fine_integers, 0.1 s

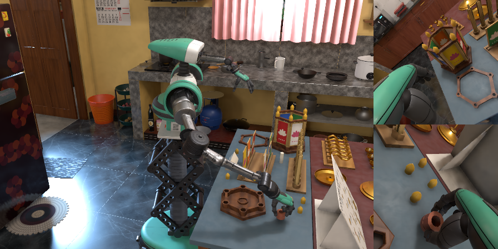R 487 -508 42, 0 0 -100, 97 25 0, 32, tips 17 23 125, 21 71 126, 4 69 126, -10 40 66, -22 39 59. L 389 396 332, -1 -1 -100, -97 26 0, 96, tips 15 12 123, 21 -106 124, 4 -106 125, -13 -107 122, -28 -104 102. Base. Camera 139 -1756 1031, -6 91 -40, 100 5 -2
48724,-50841,4219,-19233,-24793,-18,3227,1675,2274,12478,2135,7129,12583,431,6873,12584,-995,3989,6640,-2152,3901,5930,38893,39559,33196,19063,-24870,31,9600,1509,1201,12308,2106,-10568,12423,400,-10622,12529,-1252,-10689,12155,-2813,-10439,10221,0,0,0

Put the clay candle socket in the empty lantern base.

48616,-50764,5886,-19230,-24794,-23,1752,1671,3403,12274,2100,6608,12491,465,6351,12433,-1041,4021,6588,-2135,3897,5918,38878,39577,33199,19064,-24870,34,9600,1509,1200,12309,2106,-10567,12423,400,-10622,12529,-1252,-10688,12155,-2813,-10439,10221,3,-1,1
